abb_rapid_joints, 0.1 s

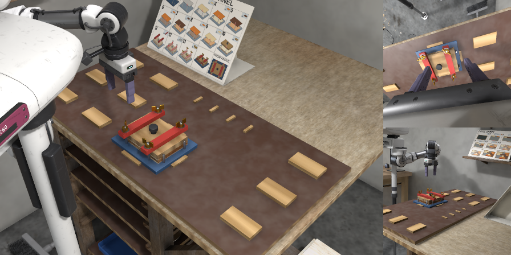R joints -56 101 67 134 -114 -98 124, 547 -73 1093, 0 0 -100, 44 90 0, 79. Torso joints 687. Base. Camera -378 -644 1837, 72 28 -63, 36 -93 0
MoveAbsJ [-56.0,101.1,67.1,133.6,-113.9,-98.3,124.3], vmax, fine, tool0;
g_MoveTo 79.3;
Set_torso [687.3];
Set_base [0.0,0.0,0.0];

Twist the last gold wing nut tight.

Stop;
